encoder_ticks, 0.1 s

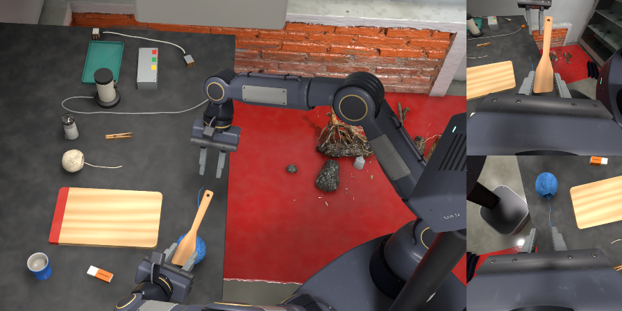R joints -23 61 5 56 6 78 74, 511 101 957, -31 36 -88, 73 68 2, 30. L joints 87 12 43 120 42 64 46, 354 287 990, 44 -76 -47, -86 -50 0, 39. Torso joints 495. Camera -174 599 2309, 42 -35 -83, -59 -80 3
1783,2738,2101,2689,2111,2940,2891,30,3042,2190,2537,3417,2522,2771,2576,39,495

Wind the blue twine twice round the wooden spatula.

1750,2822,2064,2589,2045,2948,2864,30,3043,2190,2536,3416,2521,2774,2575,29,495
